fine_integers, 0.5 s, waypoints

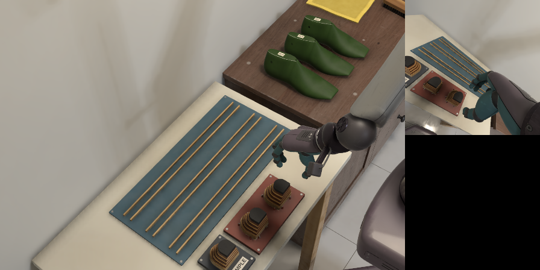R 353 55 175, 2 0 -100, 100 0 2, 49, tips 15 15 125, 24 78 125, 6 78 125, -10 40 65, -22 39 59. Base. Camera 29 710 1211, 42 -46 -78, -79 -61 -6
35300,5541,17507,22142,22078,190,4869,1463,1469,12466,2355,7842,12524,631,7834,12532,-953,4022,6534,-2162,3928,5860,0,0,0

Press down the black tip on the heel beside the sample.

35466,6823,17033,22165,22112,182,4185,1513,1919,12416,2354,7542,12524,631,7584,12482,-953,4026,6566,-2147,3934,5889,2,-2,0
